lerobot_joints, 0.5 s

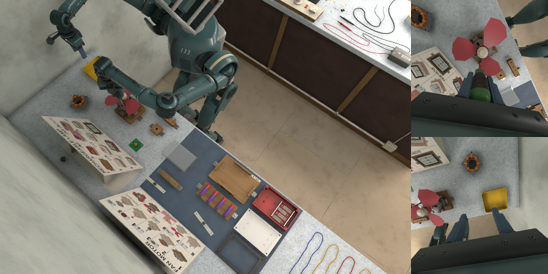R joints 131 53 -119 90 -66 95 22, 472 -323 295, 1 0 -100, 18 -98 0, 56. L joints 102 5 -85 78 101 -99 -52, 451 -42 249, 0 0 -100, -80 60 0, 29. Torso joints 366. Base. Camera 599 780 1422, -25 -31 -92, -77 64 0
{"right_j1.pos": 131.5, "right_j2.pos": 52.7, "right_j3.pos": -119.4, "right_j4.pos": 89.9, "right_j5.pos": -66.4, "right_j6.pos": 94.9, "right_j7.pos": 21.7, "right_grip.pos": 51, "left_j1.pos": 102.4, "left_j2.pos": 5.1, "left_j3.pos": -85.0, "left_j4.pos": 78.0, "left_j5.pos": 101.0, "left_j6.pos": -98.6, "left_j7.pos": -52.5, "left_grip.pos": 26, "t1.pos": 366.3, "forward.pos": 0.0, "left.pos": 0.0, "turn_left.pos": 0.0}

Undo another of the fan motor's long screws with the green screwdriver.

{"right_j1.pos": 131.4, "right_j2.pos": 52.7, "right_j3.pos": -119.4, "right_j4.pos": 89.8, "right_j5.pos": -66.4, "right_j6.pos": 94.9, "right_j7.pos": 21.6, "right_grip.pos": 51, "left_j1.pos": 105.1, "left_j2.pos": 5.2, "left_j3.pos": -89.2, "left_j4.pos": 77.7, "left_j5.pos": 104.2, "left_j6.pos": -95.6, "left_j7.pos": 15.4, "left_grip.pos": 1, "t1.pos": 366.4, "forward.pos": 0.0, "left.pos": 0.1, "turn_left.pos": 0.0}
